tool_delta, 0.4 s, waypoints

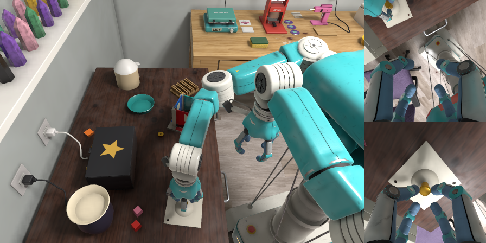R 14 709 335, 0 100 0, 100 0 -8, 29, tips 0 -21 123, 21 0 123, 0 21 123, -21 0 124. L 189 512 385, 0 100 -1, -29 1 96, 49, tips 0 32 123, 31 0 123, 0 -31 123, -31 0 123. Camera 775, 1 73 68, 100 -1 0

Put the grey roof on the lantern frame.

R500499523501500499498t500502500i498500500m500498500r502500500 L500500500500500500501t500500500i500500500m500500500r500500500
